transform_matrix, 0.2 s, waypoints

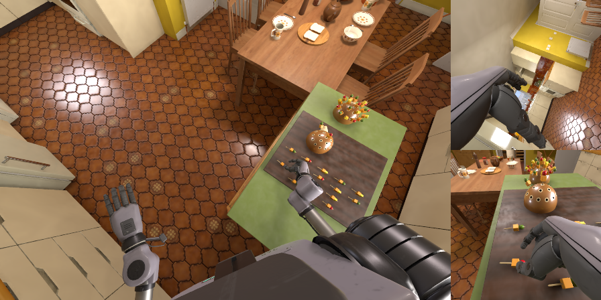R 256 -397 53, 49 24 -84, 19 -97 -17, 14, tips 15 26 124, 22 67 125, 5 44 74, -11 40 66, -27 38 59. L 331 315 261, 68 42 -61, -73 29 -62, 96, tips 15 12 123, 26 -105 124, 5 -106 125, -16 -106 122, -40 -102 103. Base. Camera 209 -18 840, 29 -11 -95, -35 -94 0
right matrix: 0.852 0.188 0.489 0.256 0.074 -0.967 0.242 -0.397 0.518 -0.170 -0.838 0.053; gripper: 0.014; thumb: 0.015 0.026 0.124; index: 0.022 0.067 0.125; middle: 0.005 0.044 0.074; ring: -0.011 0.040 0.066; little: -0.027 0.038 0.059
left matrix: 0.085 -0.730 0.678 0.331 -0.862 0.286 0.417 0.315 -0.499 -0.620 -0.605 0.261; gripper: 0.096; thumb: 0.015 0.012 0.123; index: 0.026 -0.105 0.124; middle: 0.005 -0.106 0.125; ring: -0.016 -0.106 0.122; little: -0.040 -0.102 0.103
base: 0.000 0.000 0.000

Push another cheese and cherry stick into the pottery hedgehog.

right matrix: 0.837 0.172 0.520 0.255 0.052 -0.970 0.236 -0.395 0.545 -0.171 -0.821 0.053; thumb: 0.014 0.027 0.124
left matrix: 0.085 -0.730 0.678 0.331 -0.863 0.287 0.417 0.315 -0.499 -0.620 -0.605 0.261
